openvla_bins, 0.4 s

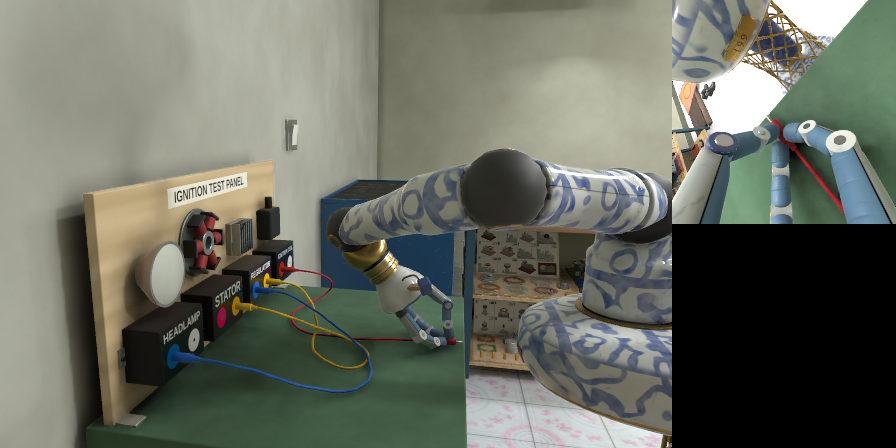R 183 198 914, 65 75 12, -76 63 14, 8, tips 0 -14 147, 11 2 144, -11 2 144. Base. Camera 378, 0 -98 -18

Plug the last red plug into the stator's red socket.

128 128 128 128 128 128 0 128 127 127 128 128 128 128 128 128 128 128 128
